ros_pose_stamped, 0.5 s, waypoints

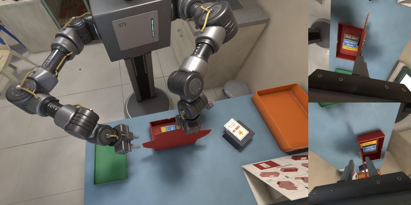R 592 -160 1018, 6 49 -87, -99 12 0, 34. L 613 61 1068, 0 0 -100, 99 -12 0, 0. Base. Camera 810 -105 1717, -48 10 -87, 31 95 -6
right_pose: {position: {x: 0.5916, y: -0.1599, z: 1.0179}, orientation: {x: -0.641, y: 0.723, z: 0.172, w: 0.191}}
right_gripper: {position: 0.0345}
left_pose: {position: {x: 0.6132, y: 0.0606, z: 1.0677}, orientation: {x: 0.749, y: 0.663, z: 0.002, w: 0.001}}
left_gripper: {position: 0.0000}
base: {forward: 0.0000, left: 0.0000, turn_left: 0.000}

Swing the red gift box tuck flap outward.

right_pose: {position: {x: 0.5928, y: -0.1596, z: 1.0171}, orientation: {x: -0.641, y: 0.723, z: 0.172, w: 0.191}}
left_pose: {position: {x: 0.6014, y: 0.0623, z: 1.0515}, orientation: {x: 0.749, y: 0.662, z: 0.000, w: 0.000}}
left_gripper: {position: 0.0003}
